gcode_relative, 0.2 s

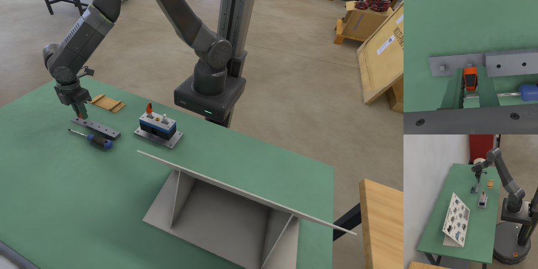R 491 -331 47, 1 0 -100, -5 100 0, 15. Base. Camera 852 330 612, -64 -28 -71, -46 88 7

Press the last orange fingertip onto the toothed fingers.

G91 G1 X-4.3 Y13.2 Z38.2 A0.0 B0.0 C3.8 S0.3
